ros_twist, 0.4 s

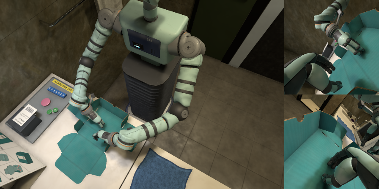R 501 -73 834, 0 1 -100, 26 97 1, 24, tips 14 21 103, 18 57 105, 3 58 105. L 585 25 914, 27 -27 -93, -6 95 -29, 30, tips 12 -18 104, 17 -60 105, 3 -61 105. Base. Camera 656 327 1757, -42 -26 -87, -50 87 -2

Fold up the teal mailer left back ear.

right_twist: {linear: {x: 0.000, y: 0.000, z: 0.000}, angular: {x: 0.00, y: 0.00, z: 0.00}}
right_gripper: {position: 0.028}
right_thumb: {thumb_x: 0.000, thumb_y: 0.000, thumb_z: 0.000}
right_index: {index_x: 0.000, index_y: 0.000, index_z: 0.000}
right_middle: {middle_x: 0.000, middle_y: 0.000, middle_z: 0.000}
left_twist: {linear: {x: 0.048, y: 0.073, z: -0.039}, angular: {x: 0.48, y: 0.28, z: -0.33}}
left_gripper: {position: 0.021}
left_thumb: {thumb_x: -0.001, thumb_y: -0.010, thumb_z: -0.001}
left_index: {index_x: 0.000, index_y: 0.013, index_z: 0.000}
left_middle: {middle_x: 0.000, middle_y: 0.014, middle_z: 0.000}
cmd_vel: {linear: {x: 0.000, y: 0.000}, angular: {z: 0.000}}
